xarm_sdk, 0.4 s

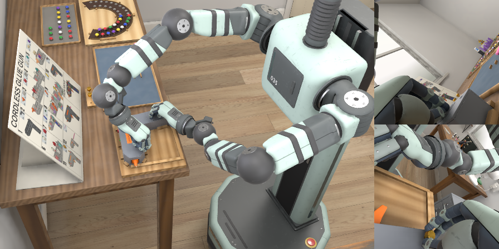R 545 -86 66, 0 -1 -100, -65 76 -1, 6, tips 12 29 104, 21 48 106, 5 48 105, -8 34 54. L 445 -196 60, 35 -65 -68, -31 60 -74, 0, tips 12 -41 102, 19 -43 106, 3 -43 106, -11 -39 102. Base. Camera 834 740 1096, -32 -60 -73, -90 43 4
right.set_servo_cartesian([545.1, -85.8, 66.1, -179.5, -0.4, -139.5])
right.set_gripper_position(67)
right.move_thumb(11.9, 29.4, 104.4)
right.move_index(20.8, 48.3, 105.9)
right.move_middle(4.9, 48.3, 105.3)
right.move_ring(-8.2, 33.8, 54.4)
left.set_servo_cartesian([444.8, -195.8, 60.0, -132.7, 0.3, -152.2])
left.set_gripper_position(0)
left.move_thumb(12.0, -41.3, 101.8)
left.move_index(19.1, -43.0, 105.7)
left.move_middle(3.4, -43.2, 105.9)
left.move_ring(-10.9, -39.5, 102.4)
base.move(0.0, 0.0, 0.0)

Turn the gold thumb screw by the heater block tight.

right.set_servo_cartesian([545.2, -86.8, 65.7, -179.8, -0.2, -189.0])
right.set_gripper_position(0)
right.move_thumb(14.1, 41.7, 100.6)
right.move_index(18.8, 40.8, 103.7)
right.move_middle(4.8, 43.7, 102.8)
right.move_ring(-8.2, 33.8, 50.9)
left.set_servo_cartesian([444.9, -195.5, 49.5, -133.9, 0.2, -152.2])
left.set_gripper_position(4)
left.move_thumb(13.2, -40.8, 102.2)
left.move_index(18.0, -36.5, 103.5)
left.move_middle(3.1, -38.4, 104.0)
left.move_ring(-10.3, -38.1, 102.4)
base.move(0.0, -0.2, 0.0)
